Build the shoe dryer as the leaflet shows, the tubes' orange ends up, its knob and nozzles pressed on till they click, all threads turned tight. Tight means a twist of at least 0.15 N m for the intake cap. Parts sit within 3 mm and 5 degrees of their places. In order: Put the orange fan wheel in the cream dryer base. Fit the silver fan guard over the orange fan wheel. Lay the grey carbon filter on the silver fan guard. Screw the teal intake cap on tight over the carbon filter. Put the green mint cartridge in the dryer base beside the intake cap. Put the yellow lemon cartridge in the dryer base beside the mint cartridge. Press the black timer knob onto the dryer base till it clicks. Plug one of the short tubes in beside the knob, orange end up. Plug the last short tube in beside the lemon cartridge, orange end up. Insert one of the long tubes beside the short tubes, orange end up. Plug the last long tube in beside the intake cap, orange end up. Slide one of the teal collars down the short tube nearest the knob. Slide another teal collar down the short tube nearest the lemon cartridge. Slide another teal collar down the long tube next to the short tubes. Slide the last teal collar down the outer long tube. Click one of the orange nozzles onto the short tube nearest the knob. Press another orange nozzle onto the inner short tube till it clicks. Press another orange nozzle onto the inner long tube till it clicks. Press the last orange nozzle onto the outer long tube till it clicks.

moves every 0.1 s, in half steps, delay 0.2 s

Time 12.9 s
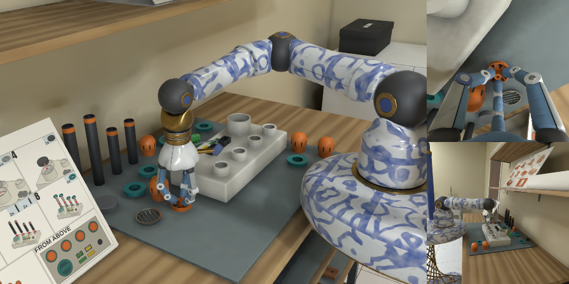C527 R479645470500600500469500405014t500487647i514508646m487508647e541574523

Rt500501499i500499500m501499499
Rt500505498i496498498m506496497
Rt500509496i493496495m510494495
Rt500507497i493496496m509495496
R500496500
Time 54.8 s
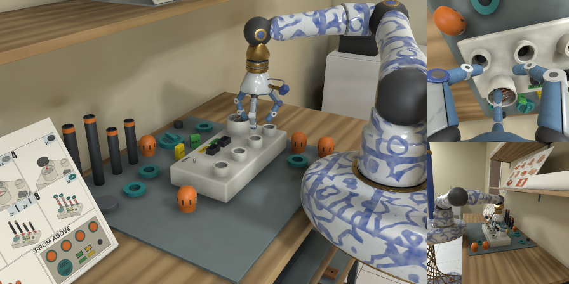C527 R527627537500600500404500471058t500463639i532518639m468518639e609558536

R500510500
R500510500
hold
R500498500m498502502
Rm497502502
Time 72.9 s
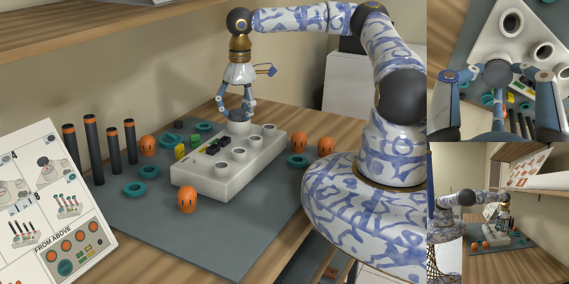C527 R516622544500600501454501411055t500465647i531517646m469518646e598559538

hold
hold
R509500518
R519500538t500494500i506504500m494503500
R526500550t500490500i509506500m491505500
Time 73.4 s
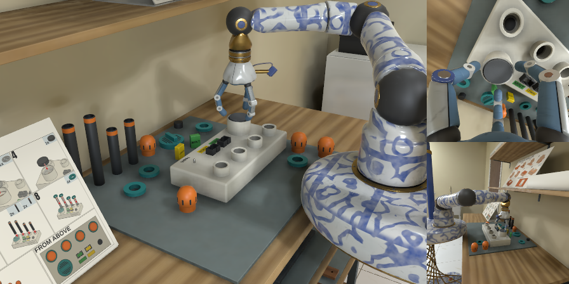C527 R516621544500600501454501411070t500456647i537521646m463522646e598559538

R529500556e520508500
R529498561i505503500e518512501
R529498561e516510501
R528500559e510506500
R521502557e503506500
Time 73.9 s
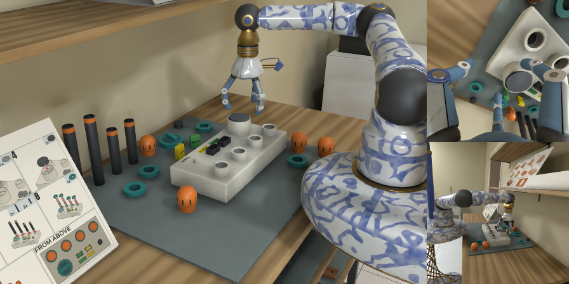C527 R523621558500600500454500411090t500447647i546527647m454526646e602560537

R501502547e482506504
R474502535e461504505
R438504521e435506505
R411508509503500498500e408512503
R394510497
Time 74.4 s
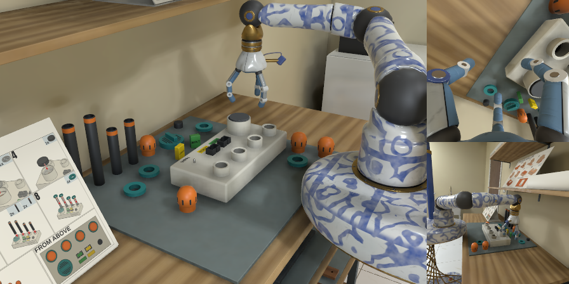C527 R525622572500600500454500411091t500446647i546527647m454527646e599562538

R387512484
R390518469
R396522457e407516478
R398528447e412524475
R402530442e420522469
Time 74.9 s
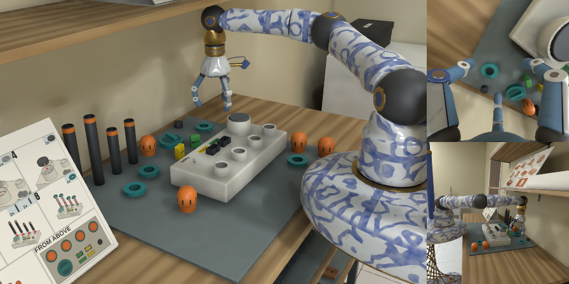C527 R497625570501600501454501411091t500446647i546527647m454527646e571565536

R407534443500502503500e422522465
R418538450e428526462
R439544464500500503500
R462546477
R483534488
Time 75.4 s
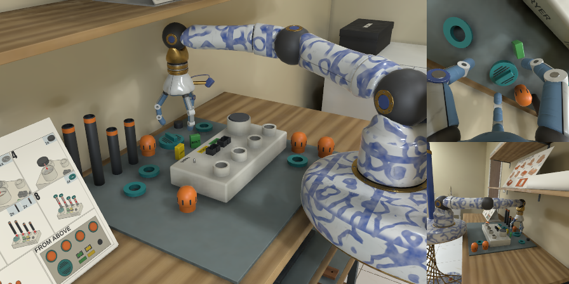C527 R471634555501600500453501412091t500446647i546527647m454527646e547572527

R494520495
hold
R500502500
hold
hold
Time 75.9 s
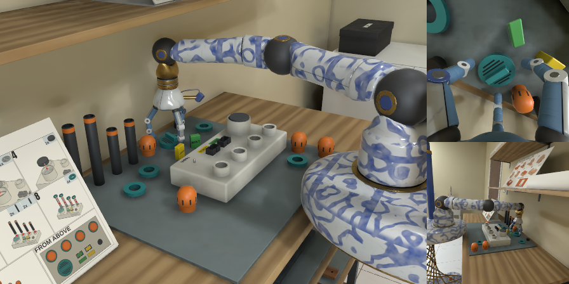C527 R465642551500600500453500412091t500446647i546527647m454527646e543576524

hold
R500512503
R500522503
R500520503
R500514503
R500508500
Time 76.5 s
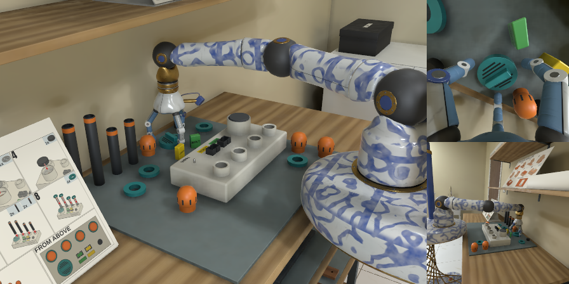C527 R465646552500600500453500412091t500446647i546527647m454527646e542577524

R500504500
hold
R500500500
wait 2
Rt500505500i496497500m505497500
hold
Rt500505500i496497500
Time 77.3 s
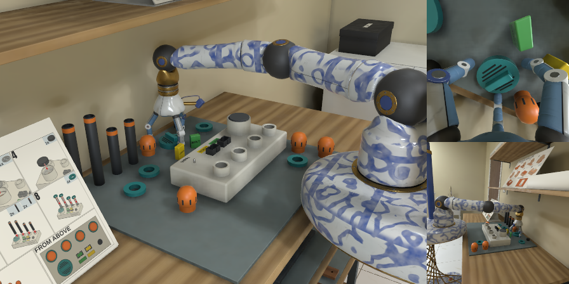C527 R465647552500600500453500412091t500446647i546527647m454527646e542578523

Rt500505500i496497500m504497500
Rt500505500i496497500m504497500
Rt500505500i496497500m504498500
Rt500505500i496498500m504498500
Rt500499500i496498500m500501500
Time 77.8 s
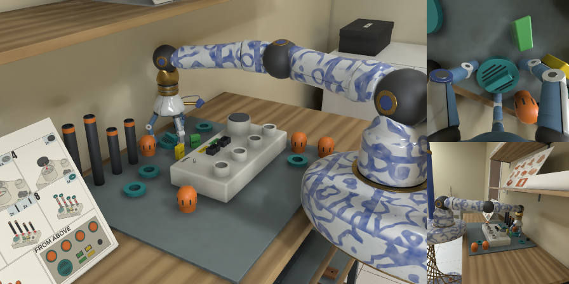C527 R465647552500600500453500412078t500454647i542524646m460523646e542578524

Rt500499500i496498500m499500500
Rt500503500m503498500
Rt500511498i488494498m512493498
Rt500517496i480489495m520488495
R501490502500496500500t500518496i477487494m522487494
R504470502500492500500t500517496i478487494
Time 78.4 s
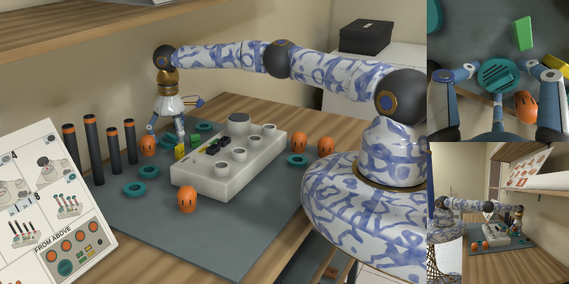C527 R465647552500600500453500412072t500457647i540523647m462522646e542578524

R516448511498482501500
R534434524497470502500i479487494e536472523
R553434535498460501500e549470530
R563442542502454499500e553470529
R563454542503454498500e552476525
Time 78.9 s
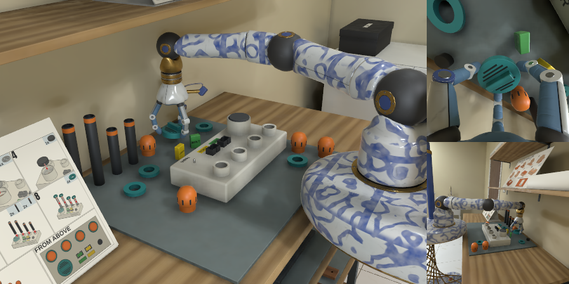C527 R469637555499600499466499406070t500458646i538523646m463522646e546573526

R564464539502452496500
R561470533500452497500
R556478520499452498500
R549486505497456500500
R539492488497464500500e548496513
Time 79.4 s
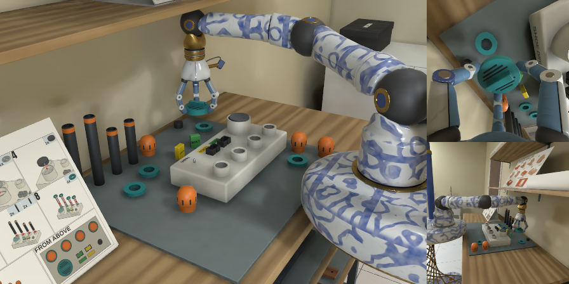C527 R486625566500600501511501401070t500458646i538522646m463522646e561567533

R534492476500476500500e548500513
R534490469
R534490466m522489494
R533494467497500500500
R531496471
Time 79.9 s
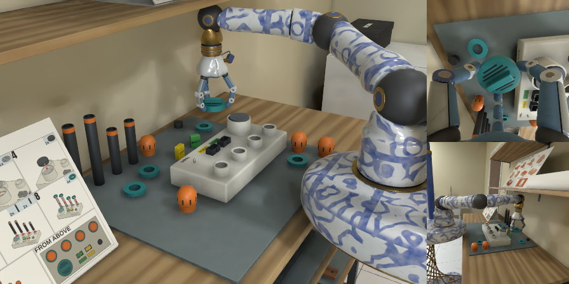C527 R498622562500600501538501408070t500458646i538522646m463522646e576564537

R531496471
R531498468e535500503
R533500467e535504503
R533500467
R534498466
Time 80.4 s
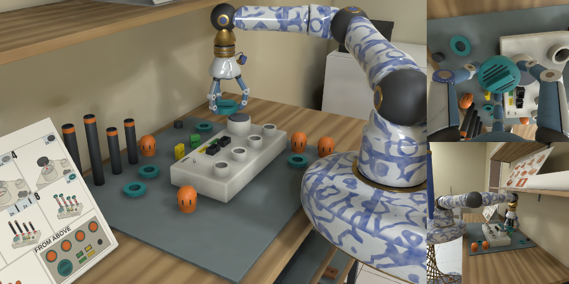C527 R507621554500600500538500408070t500458646i539522646m463522646e587562538

R529498469
R523500477
R516500485
hold
hold
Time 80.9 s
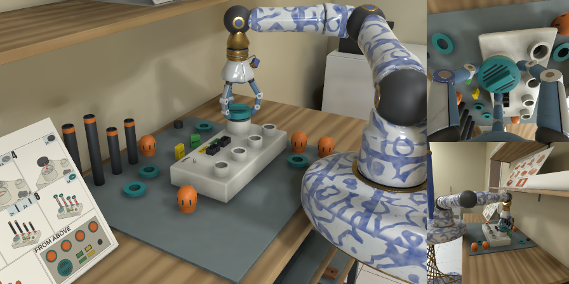C527 R515621545500600500538500408070t500458646i539522646m463522646e597561538

hold
hold
hold
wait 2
R500502500
R498506501
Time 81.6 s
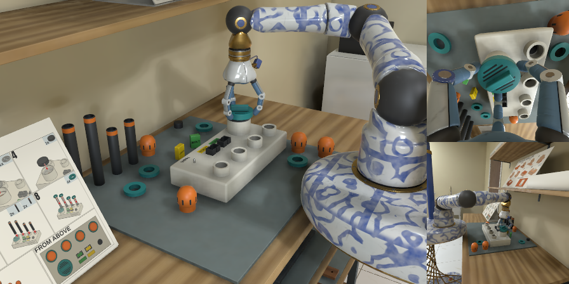C527 R516621545500600500538500408070t500458646i539522646m463522646e598561538

R497508500498500501500e502514503
R497508500
R500510500
R500510500
R500508500
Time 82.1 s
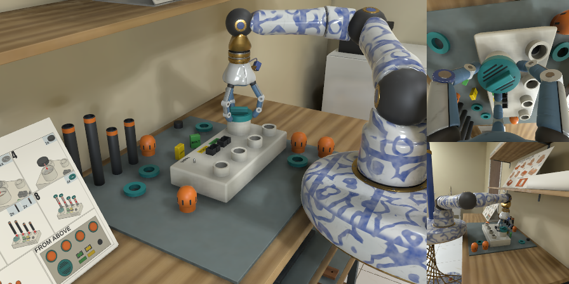C527 R516623545500600499538499408070t500458646i539522646m463522646e597563538

R500508500
R500506500
R500498500
hold
hold
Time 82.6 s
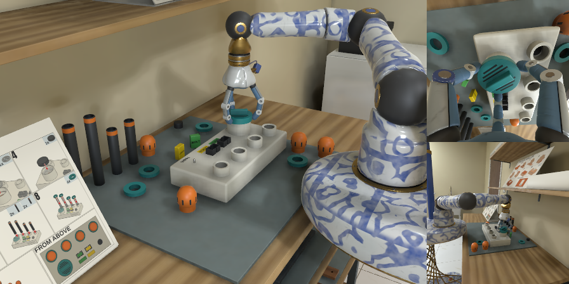C527 R516624545500600499538499408070t500458646i539522646m463522646e597563539

hold
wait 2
R500500500500516500500
R500502500500542500500
R500504500498568501500
R500504500497588500500
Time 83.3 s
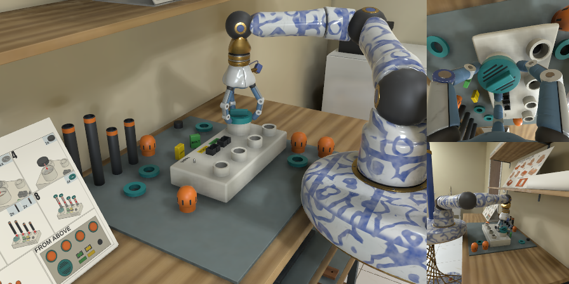C527 R516624545500600499529499404070t500458646i539522646m463522646e597563538

R500504500499602498500
R500504500499608498500
R500502500497606500500
R499502498497606500500
R499502498500606500500i478489495m520487494
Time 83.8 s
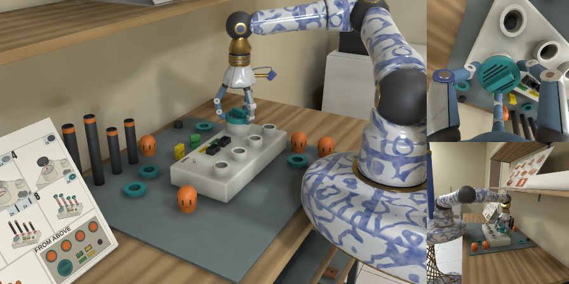C527 R516624545500600499443499418070t500458646i539522646m464522646e597555537

R499502498500608500500
R497502500497608500500
R497504500497606500500
R497504500498606501500
R497502500498606501500
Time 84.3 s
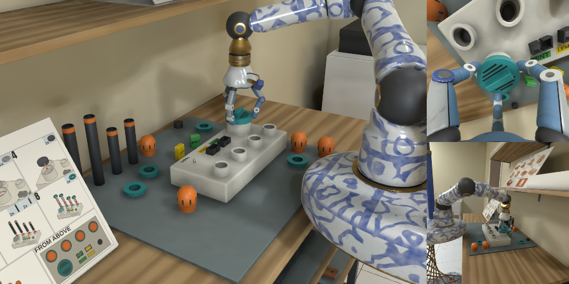C527 R516625545500600499400500506070t500457646i539522646m464521646e595545533

R498502501497608500500
R497502502499606498500m521490494
R497502502500608500500
R497502502498608501500
R497502502498608501500
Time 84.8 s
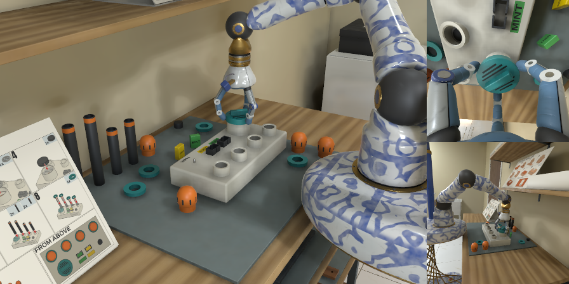C527 R516625544500600499453501588070t500457646i538521646m463520646e591535528

R497504502500606500500
R498502501500606500500
R498502504500608500500
R498502504499608498500
R500502503499606498500
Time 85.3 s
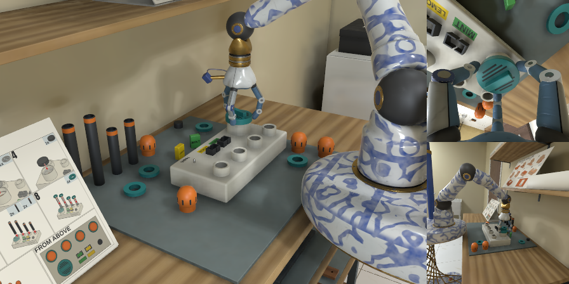C527 R516625544499600499551501586070t500457646i538522646m463520646e585525520

R500502503500596500500
R501504504500580500500i481488495m523491494
R501504504500554500500
R501502504500524500500
hold
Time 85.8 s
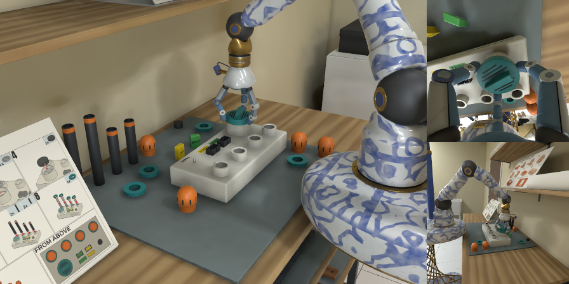C527 R515625544499600499599501516070t500457646i538522646m462521646e577519513

hold
R501500504t500514497i485491496m517493496e505504506
R501498504t500505499i495497499m506497499e506504505
R501498504t500499500i501500500m499500500e504502502
R501498504500496500500t500499500i501500500m500501500e502502503
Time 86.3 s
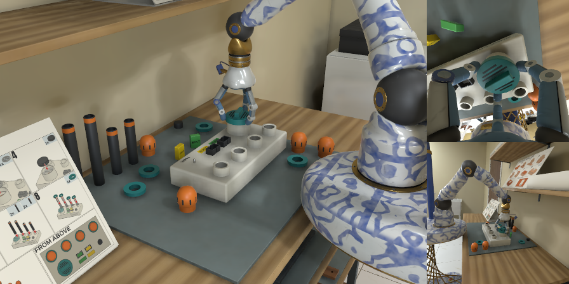C527 R515625544499600499599501510070t500457646i538522646m462521646e577518513

R500498503500472500500t500498500i502501500m500501500e506504508
R501498502500446500500t500498500i502501500m500502500
R501500502500422500500t500494500i505503500m497503500
R500500500501404502500t500494500m496504500e523520523
R500500500501396502500t500496500
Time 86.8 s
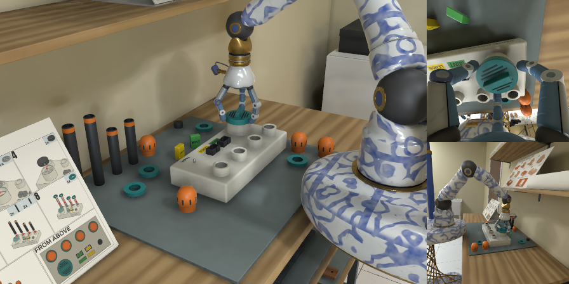C527 R516624545500600499593501538077t500454647i540523646m459523646e578519514

R502500499500394500500t500499500
R499500498500396500500e522524526
R498500501501396502500m501500500
R501500502501396502500e524528524
R500500497500396500500
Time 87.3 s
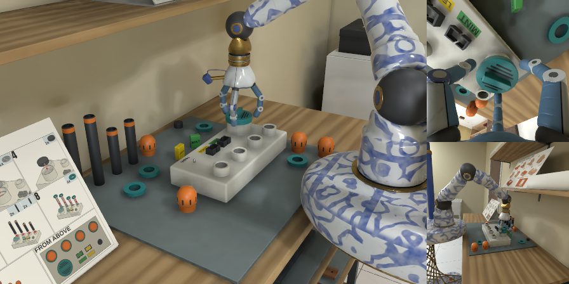C527 R515624545499600499519501598086t500449647i544525646m455526646e584525520

R499500498500396500500
R500500500500396500500e517530522
R500500500500396500500
R500500500501396502500e516532521
R500500500501396502500
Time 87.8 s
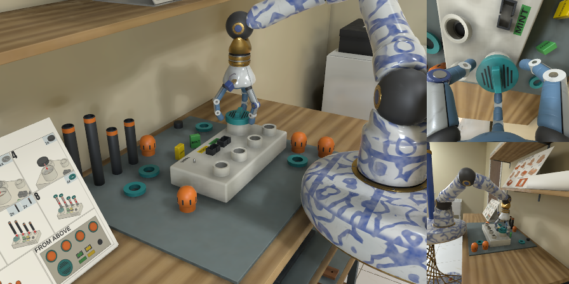C527 R516624545500600499428500569085t500449646i544525646m456526646e590532526

R500500500500396500500e512530516
R500500500500396500500
R500500500501396502500e511530514
R500500500501396502500
R499500498503398500500e507526512
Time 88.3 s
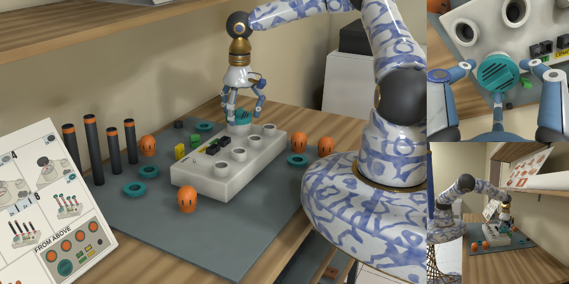C527 R516624545499600499403499475085t500449646i544525646m456526646e594540531

R499500498503394500500
R500500500500396500500e506526511
R500500500500396500500e506530511
R500502500501398502500
R500500500503396500500e505526509
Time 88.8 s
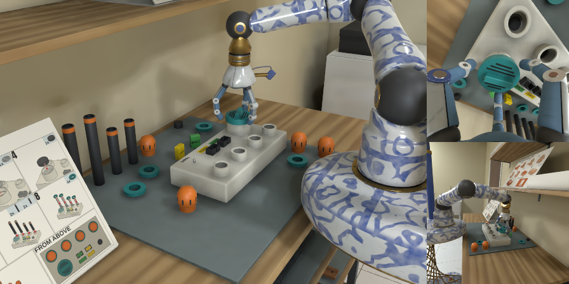C527 R516624545499600499468499405085t500449646i544525646m456526646e596548534

R502500499503394500500
R500500500501394502500e503524508
R500498500500400500500
R500500500500414500500
R499500498501434502500e501516504
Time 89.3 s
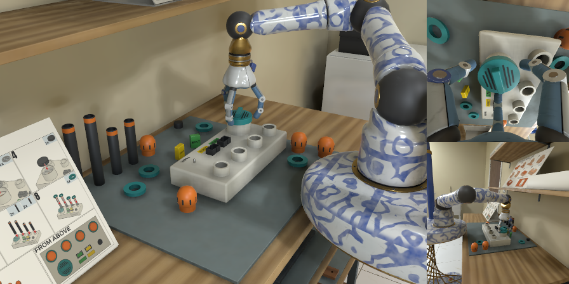C527 R516624545499600499563500422085t500449646i544525646m456526646e597555537

R500500500501462502500
R500500500500488500500
hold
R500500500
Rt500503500i497498500m502498500
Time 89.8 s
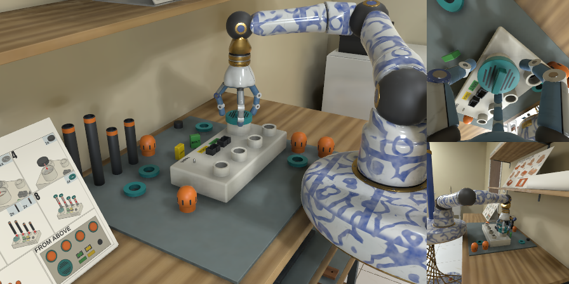C527 R516624545499600499589500454085t500449646i544525646m456526646e598558537

Rt500505500i496497500m504497500
Rt500505500i496497500m504497500
Rt500505500i496497500m504497500
Rt500505500i496498500m504497500
Rt500505500i496498500m500500501
Rt500505500i500501500m500501500
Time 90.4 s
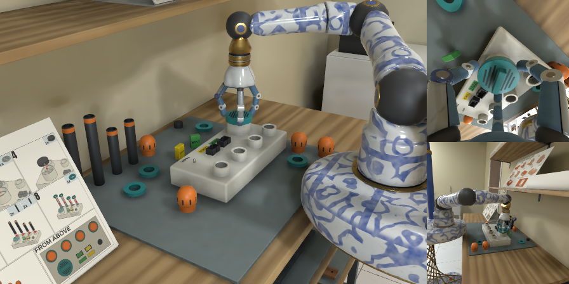C527 R516625545499600499589500454075t500455647i539522646m460523646e598558537

Rt500503499i495497499m506497499
R500502500t500510498i486492497m516491497
Rt500516496i477487494m524486494
R500504500t500518496i476486493m524486493
hold
Ri477487494
hold
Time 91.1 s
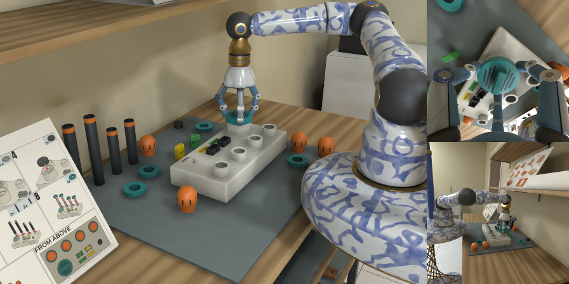C527 R516625545499600499589500454069t500459646i538521646m461522646e598558537

R500504500500504500500
R500502500500524500500
R500502500500550500500
R500504500499574498500
R500504500499590498500i476488493
R500502500499596498500
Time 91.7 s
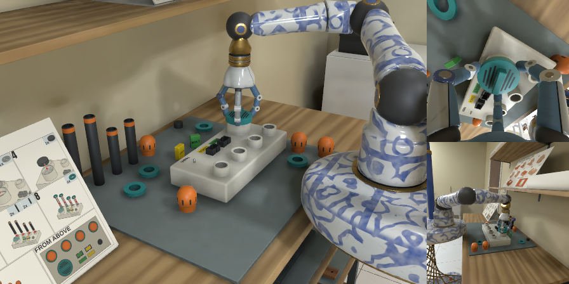C527 R516625545499600499578500437069t500459646i538521646m462522646e597556537

R499502498500598500500
R499504498498598501500
R499502498497598500500
R497502500497598500500
R497502500499598498500
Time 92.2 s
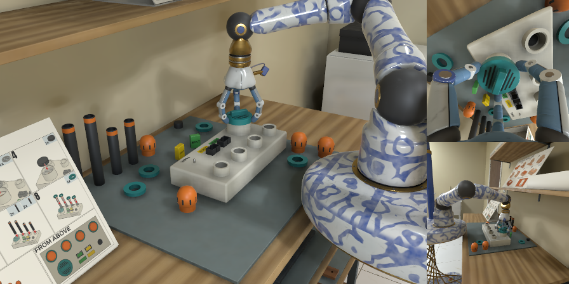C527 R516625545499600500500500400069t500459646i538521646m462522646e596548534

R497502500499598498500i475490494
R497502500498598501500
R497502500498598501500
R496502501497598500500
R496502501498598501500
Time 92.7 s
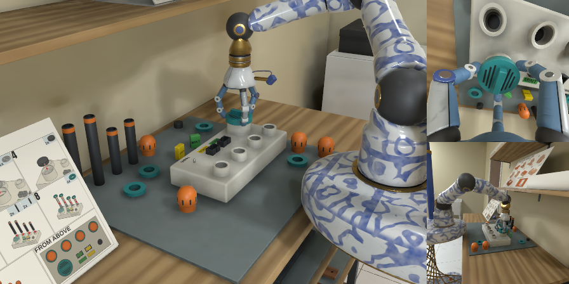C527 R516625545500600500419499441069t500459646i538521646m462522646e593539530

R497502502500598500500
R497502502500598500500
R497504502498598501500
R498502504498600501500
R498502504500598500500
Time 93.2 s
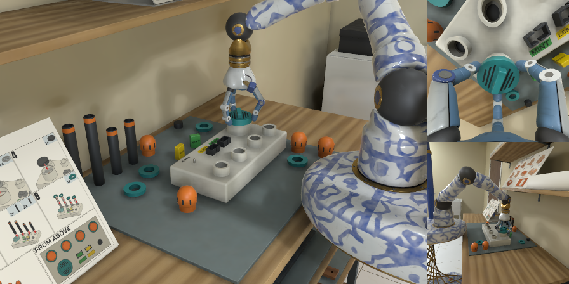C527 R516625544500600499404500530069t500458646i538521646m462521646e588529524

R498502504500598500500
R498502504500594500500
R499502506500582500500
R501504504500566500500t500518495i475490493m523489494
R501502504500550500500
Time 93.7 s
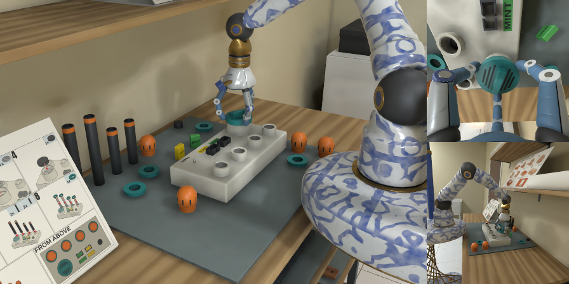C527 R516625544500600499467501594069t500458647i538521646m462521646e581522517

R501502504500540500500
R501504504500538500500
R501504504500538500500
R501502504500536500500
R502502503500536500500
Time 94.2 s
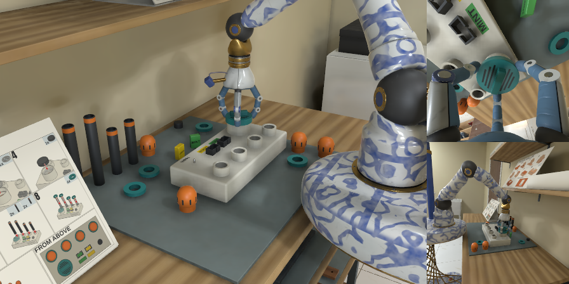C527 R515625544499600499515501599069t500458646i537521646m462521646e577519514

R502504503500536500500
R501504504500536500500
R502502503500536500500
R502502503500536500500
R502504503500536500500
